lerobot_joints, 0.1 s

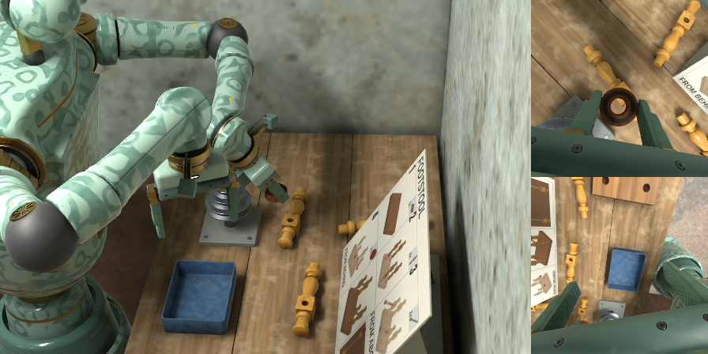R joints 137 55 -104 121 -103 115 95, 408 -237 1070, 0 0 -100, -93 -36 0, 110. L joints 94 20 -96 109 100 -126 -14, 504 90 878, 41 28 -87, 54 -84 -1, 46. Torso joints 257. Base. Camera 659 -1313 1992, -10 79 -61, 100 8 -5
{"right_j1.pos": 137.0, "right_j2.pos": 55.2, "right_j3.pos": -103.8, "right_j4.pos": 120.6, "right_j5.pos": -103.0, "right_j6.pos": 115.1, "right_j7.pos": 94.6, "right_grip.pos": 100, "left_j1.pos": 93.8, "left_j2.pos": 19.6, "left_j3.pos": -96.2, "left_j4.pos": 109.2, "left_j5.pos": 100.0, "left_j6.pos": -125.7, "left_j7.pos": -13.6, "left_grip.pos": 42, "t1.pos": 256.8, "forward.pos": 0.0, "left.pos": 0.0, "turn_left.pos": 0.0}

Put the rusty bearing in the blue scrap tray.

{"right_j1.pos": 136.9, "right_j2.pos": 55.3, "right_j3.pos": -103.8, "right_j4.pos": 120.6, "right_j5.pos": -103.1, "right_j6.pos": 115.0, "right_j7.pos": 94.7, "right_grip.pos": 100, "left_j1.pos": 93.5, "left_j2.pos": 14.2, "left_j3.pos": -96.1, "left_j4.pos": 112.0, "left_j5.pos": 99.3, "left_j6.pos": -125.8, "left_j7.pos": -15.4, "left_grip.pos": 30, "t1.pos": 257.3, "forward.pos": -0.1, "left.pos": 0.0, "turn_left.pos": 0.0}
